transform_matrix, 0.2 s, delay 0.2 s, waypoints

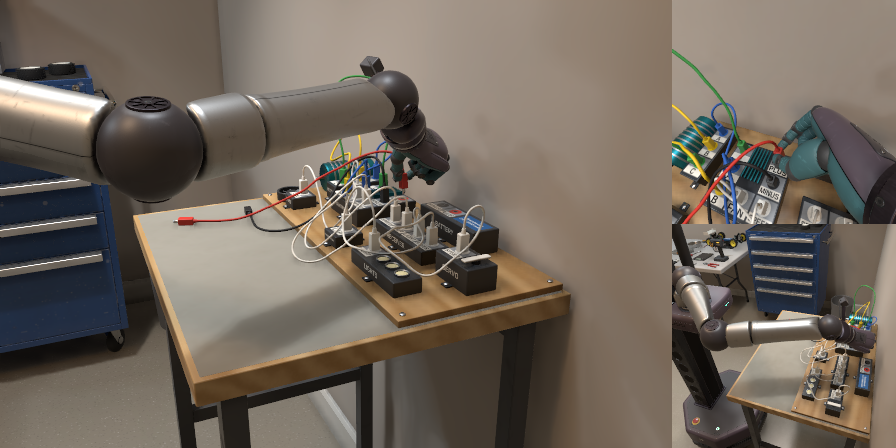R 764 53 905, -3 63 -78, 100 4 -1, 1, tips 16 36 124, 16 59 125, 6 45 63, -10 44 56, -22 42 51. Base. Camera 265 -842 1190, 36 87 -34, 92 -39 -2
matrix: -0.029 0.999 -0.033 0.764 0.777 0.043 0.628 0.053 0.628 -0.008 -0.778 0.905; gripper: 0.001; thumb: 0.016 0.036 0.124; index: 0.016 0.059 0.125; middle: 0.006 0.045 0.063; ring: -0.010 0.044 0.056; little: -0.022 0.042 0.051
base: 0.000 0.000 0.000

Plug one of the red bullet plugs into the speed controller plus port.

matrix: -0.028 0.999 -0.034 0.764 0.778 0.043 0.627 0.055 0.628 -0.008 -0.778 0.900; gripper: 0.000; thumb: 0.018 0.046 0.122; index: 0.017 0.050 0.122; ring: -0.010 0.044 0.055; little: -0.021 0.041 0.051
